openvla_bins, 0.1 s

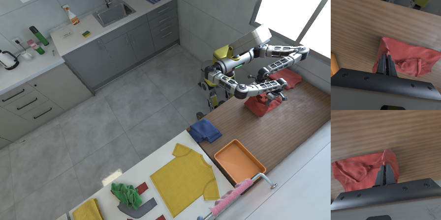R 823 -51 1285, 4 65 76, -84 44 -33, 4. L 746 -143 1349, 6 65 76, 83 -45 32, 4. Base. Camera 1345, -14 -50 -86

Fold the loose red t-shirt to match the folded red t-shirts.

132 124 127 126 127 127 0 133 123 127 125 127 127 0 128 128 128
